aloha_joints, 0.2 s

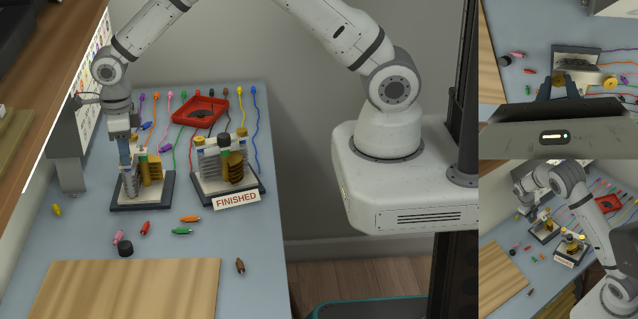R joints 3 40 92 0 48 170, 647 -29 138, 0 0 -100, 12 -99 0, 27. Torso joints 490. Base. Camera 374 1312 924, 1 -85 -52, -100 3 -6
[0.049, 0.702, 1.603, -0.002, 0.836, 2.971, 0.24, 0.490, 0.000, 0.000, 0.000]

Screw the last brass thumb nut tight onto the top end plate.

[0.049, 0.706, 1.602, -0.001, 0.832, 2.587, 0.38, 0.490, 0.000, 0.000, 0.000]
